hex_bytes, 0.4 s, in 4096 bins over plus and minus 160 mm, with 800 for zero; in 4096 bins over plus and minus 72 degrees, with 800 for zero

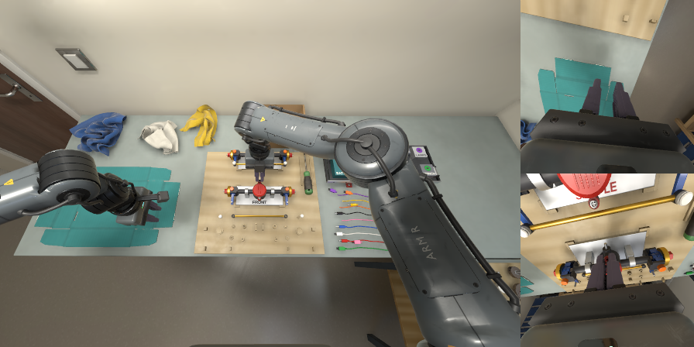R -2 664 281, 0 96 -28, 100 0 0, 8. L -332 597 128, 0 100 0, -1 0 -100, 25. Base. Head 0 66. Camera 769, 0 91 41, 100 0 0

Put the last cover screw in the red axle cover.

8158018408007F2800FFF800800800800800800BC2800800800800800
